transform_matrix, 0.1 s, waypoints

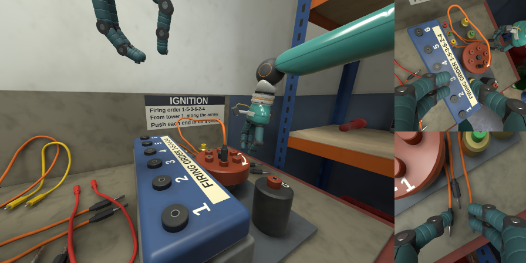R 599 -209 915, 9 12 -99, 99 -10 8, 21, tips 0 -20 145, 12 19 147, -12 19 146. L 459 58 1158, 31 -28 -91, -15 -96 25, 27, tips 0 23 146, 12 -22 147, -12 -22 147. Base. Head -4 13. Camera 201 -7 1072, 97 -7 -23, -7 -100 0
right matrix: 0.091 0.992 0.093 0.599 0.987 -0.102 0.125 -0.209 0.133 0.081 -0.988 0.915; gripper: 0.021; thumb: 0.000 -0.020 0.145; index: 0.012 0.019 0.147; middle: -0.012 0.019 0.146
left matrix: 0.939 -0.146 0.313 0.459 -0.054 -0.957 -0.283 0.058 0.341 0.249 -0.907 1.158; gripper: 0.027; thumb: 0.000 0.023 0.146; index: 0.012 -0.022 0.147; middle: -0.012 -0.022 0.147
base: 0.000 0.000 0.000
head: -0.075 0.234

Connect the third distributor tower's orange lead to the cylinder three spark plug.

right matrix: 0.052 0.980 0.192 0.603 0.990 -0.077 0.121 -0.210 0.134 0.183 -0.974 0.905; thumb: 0.000 -0.019 0.145; index: 0.012 0.016 0.146; middle: -0.012 0.018 0.146
left matrix: 0.939 -0.146 0.313 0.459 -0.054 -0.958 -0.283 0.057 0.340 0.249 -0.907 1.159
